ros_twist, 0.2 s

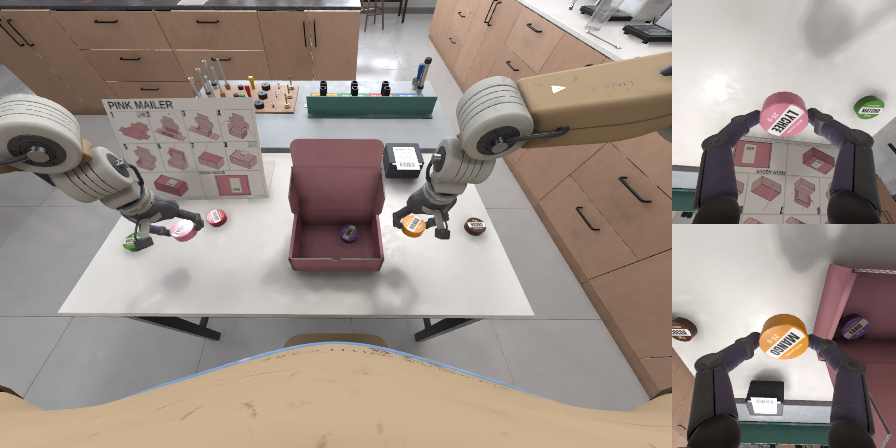R 400 -192 130, 16 0 -99, 0 100 0, 49, tips 0 -33 146, 0 32 146. L 390 383 122, 21 7 -98, -26 96 1, 49, tips 0 33 146, 0 -32 146. Base. Head 0 56. Camera 92 1 592, 56 0 -83, 0 -100 0

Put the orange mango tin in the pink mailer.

right_twist: {linear: {x: -0.130, y: 0.206, z: 0.014}, angular: {x: -0.01, y: 0.14, z: -0.22}}
right_gripper: {position: 0.034}
right_thumb: {thumb_x: 0.000, thumb_y: 0.000, thumb_z: 0.000}
right_index: {index_x: 0.000, index_y: 0.000, index_z: 0.000}
left_twist: {linear: {x: -0.027, y: -0.157, z: 0.010}, angular: {x: -0.03, y: 0.12, z: -0.38}}
left_gripper: {position: 0.034}
left_thumb: {thumb_x: 0.000, thumb_y: 0.000, thumb_z: 0.000}
left_index: {index_x: 0.000, index_y: 0.000, index_z: 0.000}
cmd_vel: {linear: {x: 0.000, y: 0.000}, angular: {z: 0.00}}
head: {pan: 0.00, tilt: 0.00}
